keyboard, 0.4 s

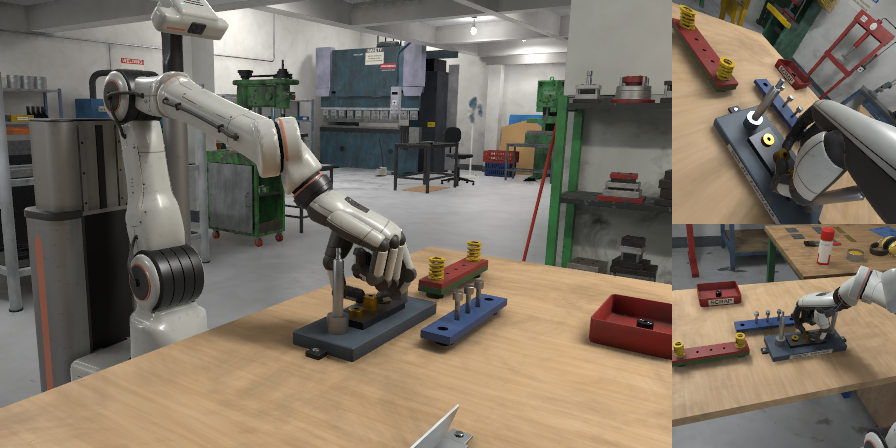R 61 300 900, 6 100 -1, 98 -6 -18, 6, tips 24 46 155, 25 84 156, 9 63 89, -14 60 80, -31 60 72. Base. Camera 1202, 0 19 98, 100 -1 0

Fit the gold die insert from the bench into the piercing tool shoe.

> f8 x6
